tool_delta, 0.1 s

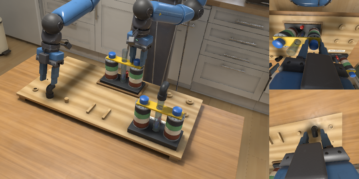R -292 623 853, -11 97 -23, -91 0 42, 43. L 60 560 941, 0 100 0, 84 0 -55, 39. Base. Camera 741, 5 60 80, 100 -8 0

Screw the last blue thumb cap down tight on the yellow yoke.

R500500500500500500500 L500500500500500448500 B500500500
